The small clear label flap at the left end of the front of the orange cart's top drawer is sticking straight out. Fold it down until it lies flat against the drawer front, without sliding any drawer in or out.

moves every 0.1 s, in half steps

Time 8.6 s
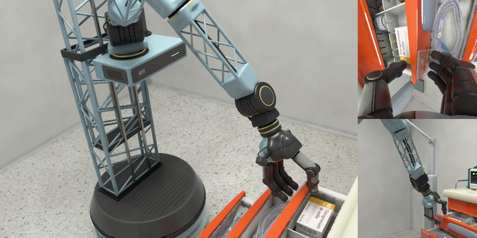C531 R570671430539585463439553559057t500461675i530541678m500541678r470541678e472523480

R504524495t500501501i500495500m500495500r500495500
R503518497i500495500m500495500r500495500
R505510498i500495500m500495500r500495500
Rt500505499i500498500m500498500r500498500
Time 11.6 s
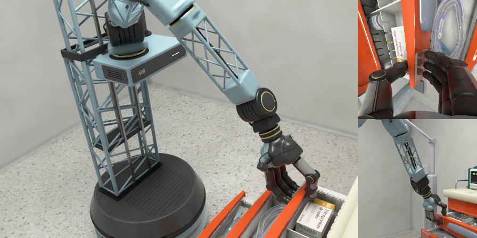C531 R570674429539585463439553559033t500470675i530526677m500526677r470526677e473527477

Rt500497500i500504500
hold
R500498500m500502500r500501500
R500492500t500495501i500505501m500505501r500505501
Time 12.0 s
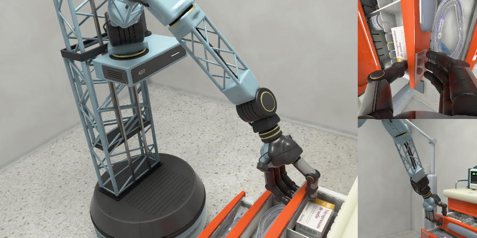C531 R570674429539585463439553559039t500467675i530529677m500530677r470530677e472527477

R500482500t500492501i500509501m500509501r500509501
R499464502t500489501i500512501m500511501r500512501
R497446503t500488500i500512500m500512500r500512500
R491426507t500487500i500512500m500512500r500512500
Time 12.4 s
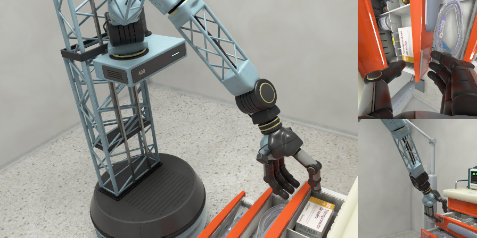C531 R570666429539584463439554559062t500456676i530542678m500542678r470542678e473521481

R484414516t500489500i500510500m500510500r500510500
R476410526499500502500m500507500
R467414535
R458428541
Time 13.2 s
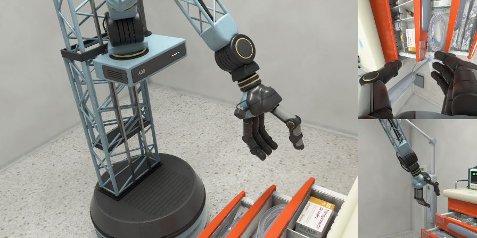C531 R557640442538584463439554558079t500448676i530550678m500550678r470550678e465494503

hold
hold
hold
hold
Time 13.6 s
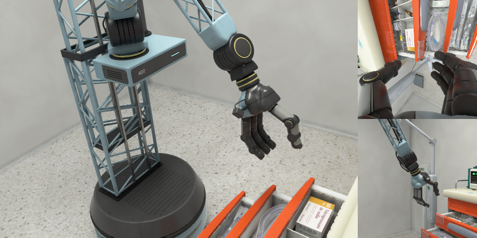C531 R557640442538585463439553558079t500448676i530550678m500550678r470550678e465493504

hold
hold
hold
hold
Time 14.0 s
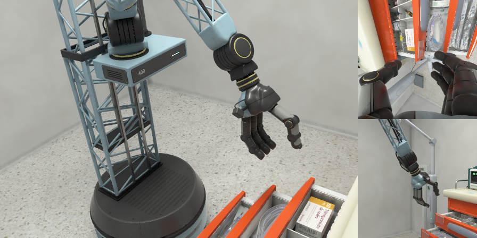C531 R557640442538585463439553558079t500448676i530550678m500550678r470550678e465493504

hold
hold
hold
hold
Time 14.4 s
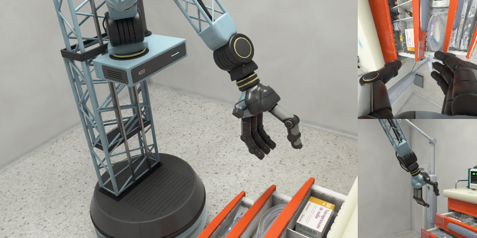C531 R557640442538585463439553558079t500448676i530550678m500550678r470550678e465493504

done
